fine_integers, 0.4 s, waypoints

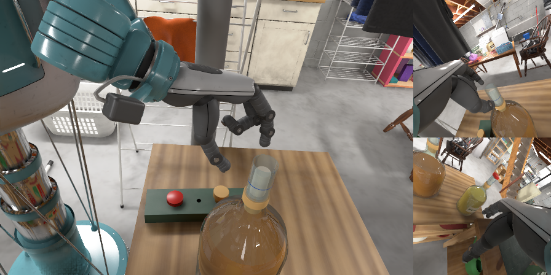R 385 -140 335, 0 0 -100, 100 0 0, 96, tips 15 -12 123, 21 106 124, 4 106 125. L 560 155 382, 38 17 -91, -34 -89 -31, 30, tips 15 -16 124, 15 -78 125, 6 -44 74. Base. Camera 682 -91 622, -46 61 -64, 76 65 7
38492,-13963,33466,-22218,-22203,3,9600,1501,-1199,12308,2122,10561,12426,403,10631,12534,55955,15470,38212,-27833,5825,-5035,3020,1490,-1563,12410,1516,-7800,12484,575,-4365,7405,0,0,0

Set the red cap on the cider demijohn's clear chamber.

38496,-13972,33463,-22225,-22200,4,9600,1500,-1198,12308,2123,10560,12426,403,10630,12534,54726,17057,38827,-29012,1609,-10221,2984,1498,-1570,12412,1499,-7743,12460,571,-4356,7351,-13,-16,2
